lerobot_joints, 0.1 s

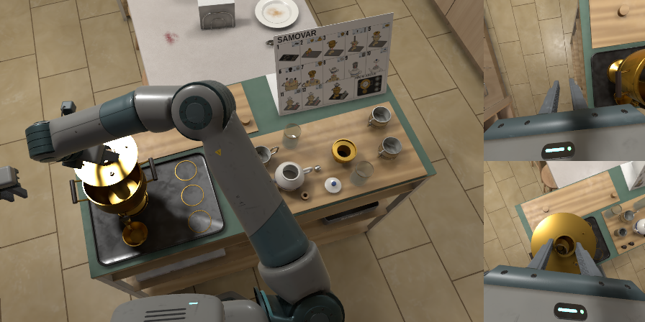R joints 121 -9 -112 84 -74 79 117, 598 125 330, 29 -19 -94, -52 -86 1, 57. L joints 107 61 -112 105 -89 75 -136, 607 404 216, 13 0 -99, 1 -100 0, 26. Torso joints 752. Base. Camera 52 -95 1294, 40 -12 -91, -29 -96 0
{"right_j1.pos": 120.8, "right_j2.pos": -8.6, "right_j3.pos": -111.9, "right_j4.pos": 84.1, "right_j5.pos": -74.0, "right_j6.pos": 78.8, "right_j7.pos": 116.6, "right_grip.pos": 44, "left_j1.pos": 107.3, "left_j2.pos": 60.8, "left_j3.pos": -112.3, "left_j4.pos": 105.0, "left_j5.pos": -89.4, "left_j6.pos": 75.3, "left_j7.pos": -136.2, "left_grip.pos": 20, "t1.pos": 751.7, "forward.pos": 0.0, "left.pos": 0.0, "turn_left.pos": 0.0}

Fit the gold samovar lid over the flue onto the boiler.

{"right_j1.pos": 120.0, "right_j2.pos": -11.9, "right_j3.pos": -112.8, "right_j4.pos": 82.3, "right_j5.pos": -72.5, "right_j6.pos": 79.7, "right_j7.pos": 123.7, "right_grip.pos": 36, "left_j1.pos": 107.3, "left_j2.pos": 60.7, "left_j3.pos": -112.3, "left_j4.pos": 105.0, "left_j5.pos": -89.4, "left_j6.pos": 75.3, "left_j7.pos": -136.1, "left_grip.pos": 20, "t1.pos": 751.8, "forward.pos": 0.0, "left.pos": -0.2, "turn_left.pos": 0.0}
